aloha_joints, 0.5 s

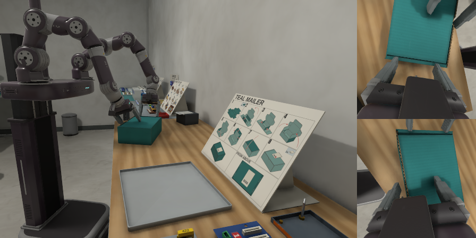R joints -15 18 67 78 -70 -23 -9, 434 -5 84, 29 46 -84, 94 2 34, 90. L joints 8 55 7 94 -132 -38 42, 488 146 94, 1 -46 -89, -100 -2 0, 94. Torso joints 786. Base. Camera 841 -1049 355, -14 96 -22, 99 15 3
[0.135, 0.961, 0.120, 1.634, -2.311, -0.660, 0.726, 1.00, -0.256, 0.306, 1.177, 1.368, -1.213, -0.408, -0.150, 0.95, 0.786, 0.000, 0.000, 0.000]

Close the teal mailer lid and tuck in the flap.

[0.152, 0.884, 0.111, 1.691, -2.359, -0.652, 0.777, 0.87, -0.259, 0.210, 1.106, 1.503, -1.269, -0.375, -0.083, 0.85, 0.786, 0.000, 0.000, 0.000]
